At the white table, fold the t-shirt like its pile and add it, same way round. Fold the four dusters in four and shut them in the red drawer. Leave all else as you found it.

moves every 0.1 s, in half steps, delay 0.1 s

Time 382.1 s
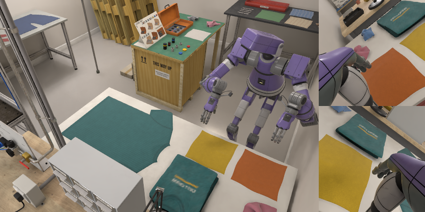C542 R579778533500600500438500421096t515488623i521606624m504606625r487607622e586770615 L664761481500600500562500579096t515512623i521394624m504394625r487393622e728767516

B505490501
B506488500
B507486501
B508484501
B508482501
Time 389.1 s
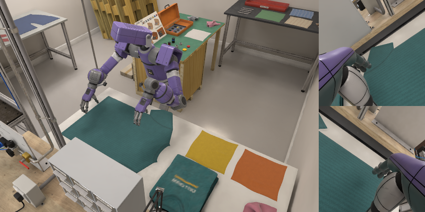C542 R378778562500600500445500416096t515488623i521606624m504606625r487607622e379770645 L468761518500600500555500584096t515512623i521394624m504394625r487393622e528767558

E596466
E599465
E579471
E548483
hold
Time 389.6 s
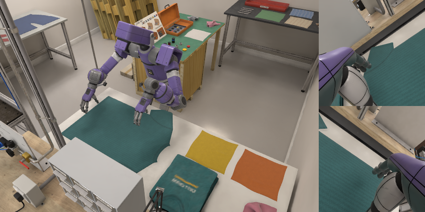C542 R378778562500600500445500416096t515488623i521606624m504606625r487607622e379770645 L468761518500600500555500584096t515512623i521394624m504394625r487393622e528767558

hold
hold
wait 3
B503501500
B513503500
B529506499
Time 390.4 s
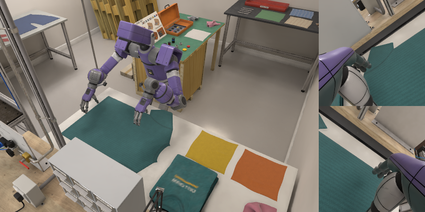C542 R378777562500600500445500416096t515488623i521606624m504606625r487607622e379770645 L468761518500600500555500584096t515512623i521394624m504394625r487393622e528767558

B542508498
B548510498
B547510499
B537508499
B521504499
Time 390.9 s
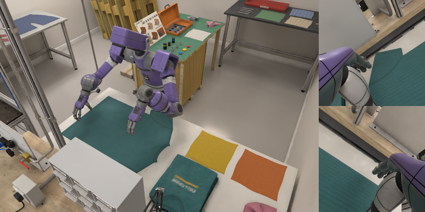C542 R370778542500600500445500417096t515488623i521606624m504606625r487607622e371770625 L459761497500600500555500583096t515512623i521394624m504394625r487393622e520767538

hold
hold
hold
hold
hold
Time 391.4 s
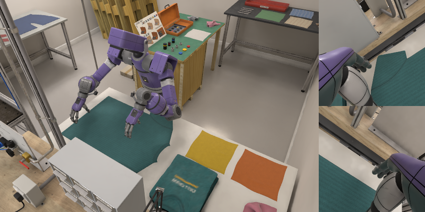C542 R368777538500600499444500417096t515488623i521606624m504606625r487607622e369770621 L457761494500600500556500583096t515512623i521394624m504394625r487393622e517767533

hold
hold
R491502501t500502501i500498501m500497500r500497500 L490504492t500498501i500502501m500503500r500503500e504490495
R479504502t500508501i500492501m500492500r500492500 L479508478t500492501i500508501m500508500r500508500e508480487
R468506502t500511501i500489501m500488500r500488500 L468514466t500489501i500511501m500512500r500512500e506474484
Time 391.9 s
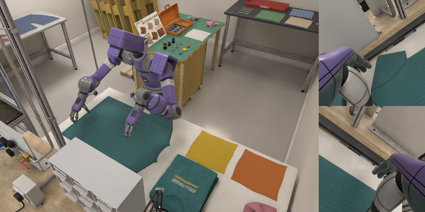C542 R366778538500600500444500417096t515489623i521604625m504605625r488605622e368769621 L455761492500600500556500583096t515511623i521396625m504396625r488395622e518765531

R459508503t500512500i500487500m500488500r500488500 L458520458t500488500i500513500m500512500r500512500e490478485
R453514502t500512500i500489500m500488500r500488500 L452526453t500488500i500511500m500512500r500512500e473490489
R451518501t500513500i500489500m500488500r500488500 L448532450t500487500i500512500m500512500r500512500
R452518500t500514500i500488500m500488500r500488500 L451534451t500486500i500512500m500512500r500512500
R455520501t500512500i500489500m500488500r500488500 L452536453t500488500i500511500m500512500r500512500
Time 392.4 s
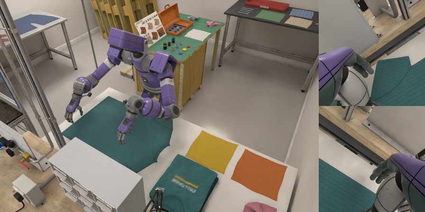C542 R355781538500600500445500417061t515509624i521584626m504585625r488585622e366768625 L444768480500600500556499583060t515491624i521416626m504415625r488415622e511762528

R460524500t500502500i500499500m500499500r500495500 L455540453t500497500i500501500m500501500r500506500
R461526499t501514498i500493499m500496499r500495500 L457542452t501486498i500508499m500504499r500505500
R464526500t500502500i500495500m500496500r500497500 L459542455t500499500i500504500m500504500r500503500
R466528499t500503500i500495500m500495500 L461544456t500498500m500505500
R469530496t500502500i500498500m500499500 L464548459t500498500i500502500m500501500
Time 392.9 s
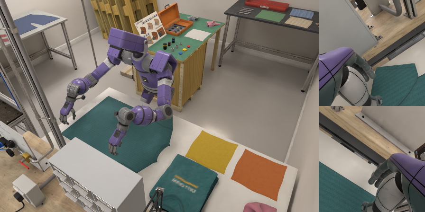C542 R344788538500600500445500417037t515522624i521573625m504575625r488575622e365769628 L432779467500600501556499583037t516478624i521427625m504425625r488426622e500761527

R471530495t501516497i500492498m500497499 L465548458t501484497i500509498m500503499
R475530495t500499500i500501500m500499500 L469548460t500499500i500502500m500501500
R478532495i500503501 L472550461t499505501i500497501
R480536494 L475556462
R483538492i500501500 L476556463i500497500
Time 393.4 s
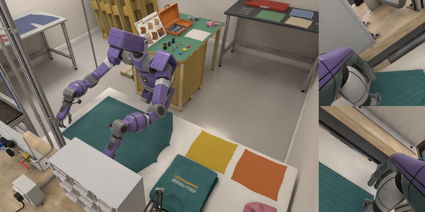C542 R337796537500600500444500417035t515523624i521573625m504573625r488574622e366770628 L424792457500600501556499583034t515477624i521429626m504427625r488426622e488758528

R486542493 L477560469t500502500
R488540493 L481556474
R492534496 L484546479
R493522497 L488532486
R497512499 L494518494
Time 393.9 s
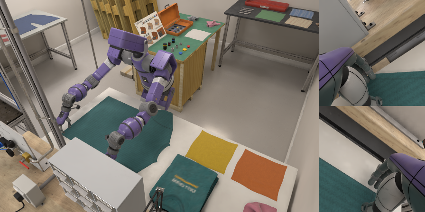C542 R334806535500600500444500417037t515521624i521573625m504573625r488574622e367771627 L419806449500600500556500583038t515479624i521427625m504427625r488426622e477752528

R500504500
hold
hold
R500504500 L500504500
R500508500 L500508500
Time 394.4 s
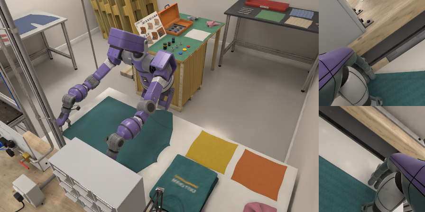C542 R333807535500600500444500417037t515521624i521573625m504573625r488574622e367771627 L418807449500600500556500583038t515480624i521427625m504427625r488426622e476751528

R500512500 L500514500
R501516502 L500516500
R501518502 L500518500
R501518502 L500516500
R501514502 L500514500
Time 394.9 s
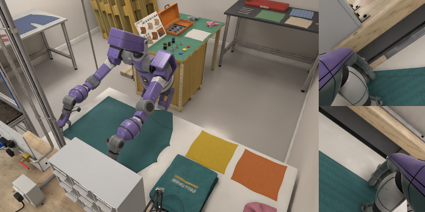C542 R333811536500600500444500417037t515521624i521573625m504573625r488574622e368772627 L418811449500600500556500583038t515480624i521427625m504427625r488426622e474751529

R500510500 L500510500
R500508500 L500508500
hold
Rt500499501
hold
Rt500501500i500498500m500498500r500498500 Lt500497500i500502500m500502500r500502500
R501508502t500507499i500496500r500494500 L501508502t501492499i500503500m500501500r500506500
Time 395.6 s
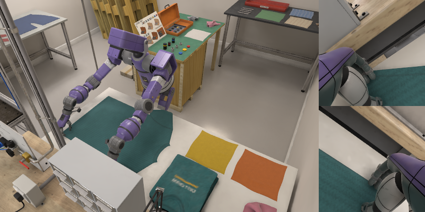C542 R333812536500600499444500417037t515521624i521573625m504573625r488574622e369773627 L418812449500600500556501583038t515480624i521428625m504427625r488426622e473749529

Rt501516496i500491498m500495499r500494500 L502508503t502483496i500508498m500504499
R501508502t502527492i500486496m500493498r500495500 Lt503472492i500515496m500507498r500505500
R501508502t503530489i499483495m500490497r500497500 L503506505t503470489i499518495m500510497r500503500
R502504503t502520492m500492498r500497500 L503504505t502478491i499514496m500509498r500503500
Rt501510496m500494499r500496500 Lt501488496i500509498m500507499r500505500
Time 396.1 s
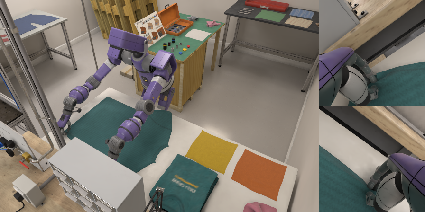C542 R334813536500600499445500417002t516545618i520559622m504564623r488566622e369773628 L418813450500600500556500583001t517454618i520441622m504437622r488433622e475753529

R501502504t501508497i500492498m500496500r500496500 L504502502t501492497i500509498m500504500r500505500
Rt501508498m500496500r500496500 L504502502t501493498r500505500
R501502502i500491498r500496500 L503504505t500495498i500509498m500503500r500504500
R502502503t501509497i500490498m500495500 L503504505t500495499r500504500
Rt501510496i500489497m500495499r500497500
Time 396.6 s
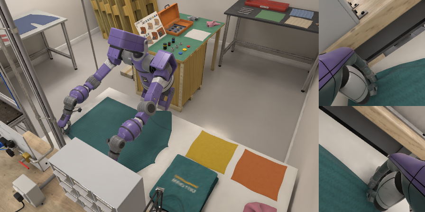C542 R334812536500600499444499417000t516545619i521559624m504561624r488560622e369774629 L419812450500600499556501583000t517454619i521441624m504441623r488441622e477755529

R502504503t502513494i500487496m501493498r500497500 L502504503t501491497i499510497m500504500r500502500
Rt501514494r500497500 L503504505t501489495i499512496r500502500
Rt502518491i499485494m501492497 Lt501485493i499515495m500506499
R502504503t502522489i498482493m500491497 L503506505t502481490i499518493m501507497r500502500
Rt502523488m500491496r500499500 Lt502479489i499519492m501507497r500502500
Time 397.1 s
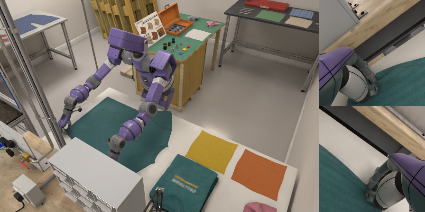C542 R335812537500600499444499417000t517545620i521558624m505559624r488556622e369774629 L420812451500600499556501583000t517455620i521441625m504443624r488444622e479756530

R501504504i499481492m500490496 L505506504t503477488i499520492m501507497r500502500
Rt504524487i501480492r500498500 Li499521491
L502506503t503476487m500508496r500501500
Rt504525487i500479491m501490496 Li500522491r500501500
Rm501489495r500499500
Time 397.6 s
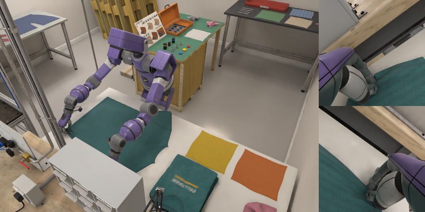C542 R335812538500600499444499417000t517545621i523558625m504559625r488554622e369774630 L420812452499600499556501583000t515454620i517441625m505445624r488446622e480758530

Lm500508497r500501500
Rt504526486i501478491r500499500 Lt502476487m500508497r500501500
Li496522490r500501500
Lt502475486m501507497r500501500
Rm500489495r500499500 Lr500501500
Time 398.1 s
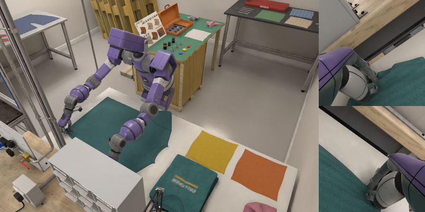C542 R335812538500600499444499417000t517545621i521559625m505558625r488553622e369774630 L420812452499600499556501583000t518453620i524442625m504447623r488448622e480758530

hold
hold
Ri498477490
Rt502527485m501492496
R501506502 L501504502
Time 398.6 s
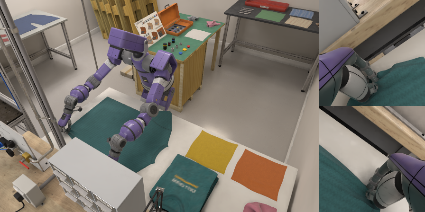C542 R335812537500600499445499417000t517545621i520559626m504554624r488552622e369774630 L420812452499600499556501583000t518453620i524442625m504447623r488449622e480758530

R499502503499500503500r500499500 L502496503500500500500
R499496506498502504500 L502482506498500501500
R500488507493502504500 L507464510495500503500i495523490
R503480508490500507500 L510452515493500504500
R504478509488500508500 L514448522492500505500r500501500
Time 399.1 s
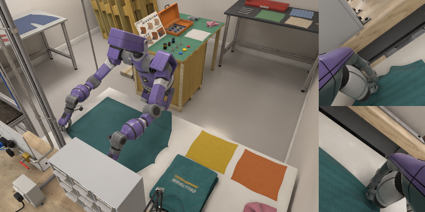C542 R335810538497600496444495417000t517546621i519559626m505555624r488551622e369775632 L421807453498600497556504583000t518452620i525442626m504447623r488449622e485761530

R505480511488500508500 L515448523492500505500m500507496e552520502
R507482514488500508500 L519450528492500505500t502476486
R507482514488500508500 L521452536492502505500
R508484516490500507500e497502535 L526454540492502505500m501507497
R511486517490500507500 L529458543493500507500
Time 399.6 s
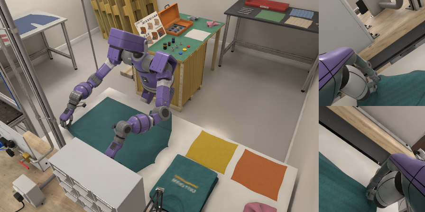C542 R337805541490598485445482419000t517546621i519559626m505555624r488551622e369777640 L426793461493599488555514582000t517451620i526444625m503448623r488449622e499767531

R512490518488500508500 L531466547491500508500
R513492520488500508500m500491496 L532474548492500505500
R512492518490500507500 L534480547492500505500r500501500
R512494518490500507500 L534482547492500505500
R512498518490500507500i501476489 L533486550493500504500
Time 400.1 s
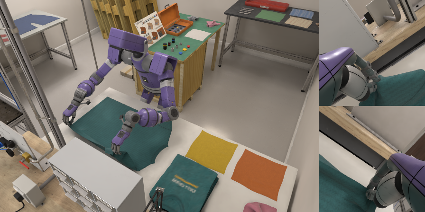C542 R340802546483595475447470421000t517546621i519559626m504554624r488551622e370779650 L435785473486597479554525580000t517451620i526444625m503448623r488450622e513773536

R512498518492500505500 L531490547493500504500
R509500513493500504500 L524496537495500503500
R507500510495500503500 L518500527498500504500
L508500512
R501500502 L502500503
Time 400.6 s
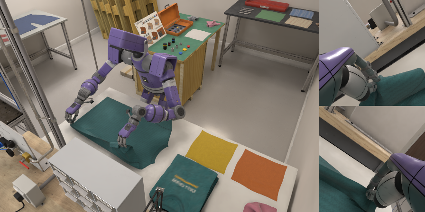C542 R342801549479593469448462423000t517546621i519559626m504554624r488551622e373781657 L441783483482595474553531579000t517451620i526444625m503448623r488450622e525776542

hold
hold
hold
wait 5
R501500504498500501500 L507502510498500501500
R504502509497500502500 L516504521497500502500
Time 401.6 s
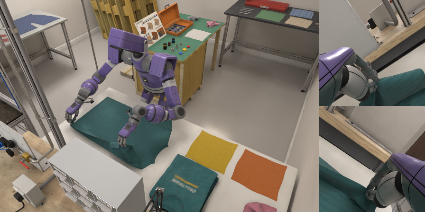C542 R342801550479593469448462423000t517546621i519559626m504554624r488551622e373781657 L441783483483595475553531579000t517451620i526444625m503448623r488450622e525776542

R507502514495500503500 L525508534493500504500
R509502518493500504500 L530512542492500505500
R510504519492500505500 L534518547492500505500e557504544
R512506518490500507500 L536522551492500505500e561502549
R512506518490500507500 L536526551492500505500e557506558
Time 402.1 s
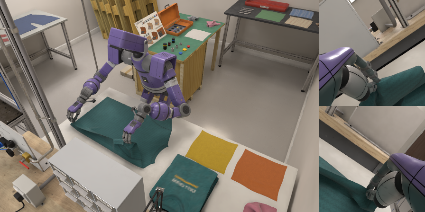C542 R344802554475590463450456426000t517546621i519559626m504554624r488551622e377783664 L449786493478592468551538577000t517451620i526444625m503448624r488450622e539778553

R512508518492500505500 L535532549492500505500
R512510518492500505500 L531538544492500505500m501508496
R512512518490500507500 L530544542492500505500
R511514517490500507500 L529546541492500505500
R510516515490500507500 L528550539492500505500t503476486i493521490
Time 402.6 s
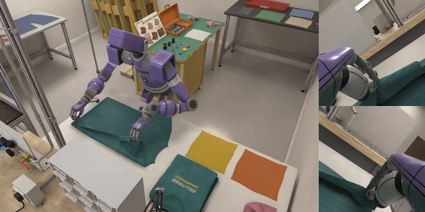C542 R347804558470584455453446430000t517546621i519559626m504554624r488551622e385786671 L458795505473588461549547573000t517451620i526444625m503448623r488450622e551781573

R508516512490500507500 L525550534493500504500
R507516510492500505500 L519546528495500503500
R505516508494500506500 L514538522497500502500i493522490
R504512507 L509526513
R502506503498500501500 L504516507
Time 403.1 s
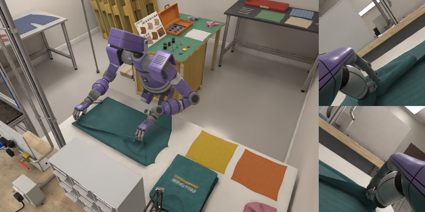C542 R349808561466579450456439434000t517546621i519559626m504554624r488551622e393789675 L463807513470585457548553571000t516450620i525443626m503448624r488450622e554782589

Li495523489
hold
hold
L500500500498500501500i496524489
hold
hold
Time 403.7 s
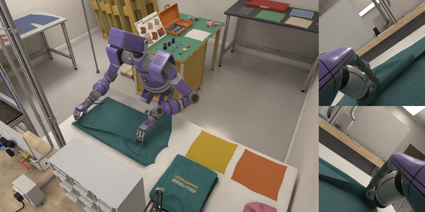C542 R349808561466579449456439434000t517546621i519559626m504554624r488551622e393790675 L463808513470585456547553570000t516450620i523443626m503448623r488450622e554783590

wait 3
R499500503 L501498502t504477487
R499498503t501517492i501482493m501495498r500502500 L502498503t503486493i498518493m502504498r500498500
R502498503t499499500i502494498m500502500r500507500 L502498503t501504501i499505497m501496500r500492500
R502498503t498490503i502499499m500504501r500508500 L502498503t500513504i499501499m501495502
R502498503t498483503i501505499m500510501r500511500 L502498503t500521504i499495499m501489502r500492499
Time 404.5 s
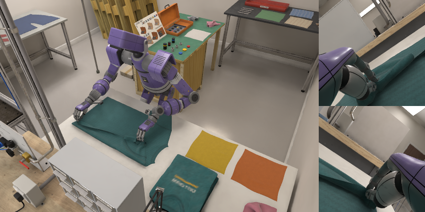C542 R350808562466579449456439434000t517544622i520559626m504555624r488555622e393789676 L463808514470585456547553570000t516451620i522441626m503446624r488446622e554782591

R502498503t498487503i501503500m500505501r500503500 L502498503t499517504i499499499m501494501r500496500
R502498503t499490501i500507501m500507501r500506500 L502498503t500512501i500493500m500492500r500492500
Rt500498500i500502500m500502500r500502500 L502498503t500502500i500498500m500498500r500496501
R502498503t500494499i500507500m500507500r500508500 L502498503t500505500i500493500m500494500r500492500
R505498504t500500499i500501500m500501500r500502500 L502498503t500501500i500498500m500498500r500497500
